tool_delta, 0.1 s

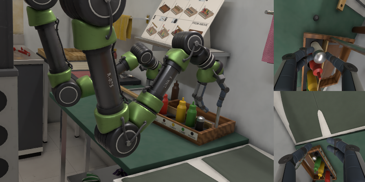R 281 306 949, 23 97 8, -92 24 -30, 39, tips 0 -28 145, 12 27 146, -12 27 146. L 132 400 1344, 20 96 21, 67 -29 68, 25, tips 0 21 144, 12 -22 146, -12 -21 146. Base. Camera 532, 3 28 96, 100 -10 0

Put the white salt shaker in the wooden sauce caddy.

R500500500500500500501t500500500i500499500 L499501502503499501485t500489497i500511497m500509498 B500500500
